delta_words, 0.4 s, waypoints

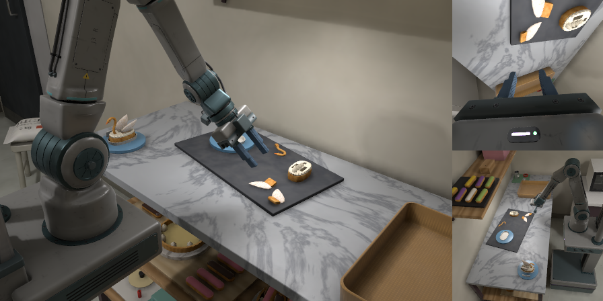R 90 469 851, 64 76 -14, 56 -33 76, 43. Base. Camera 1454, 1 47 88, 100 -2 0

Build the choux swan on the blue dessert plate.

R right 21 down 42 away 66 tipnear 18 ccw 16 tipright 7 B500500500
